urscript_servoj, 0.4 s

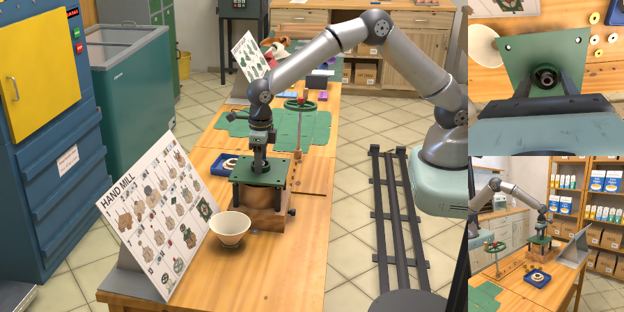R joints -14 41 14 80 -11 60 31, 595 238 176, 0 0 -100, -1 -100 0, 58. Torso joints 576. Base. Camera 382 1473 851, 20 -87 -46, -98 -22 -2
servoj([-0.2473, 0.7195, 0.2496, 1.4004, -0.1916, 1.0501, 0.5425])
rq_move(121)
set_torso([0.576])
set_base([0.000, 0.000, 0.0000])

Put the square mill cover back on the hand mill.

servoj([-0.2500, 0.7289, 0.2461, 1.4082, -0.1935, 1.0310, 0.5471])
rq_move(145)
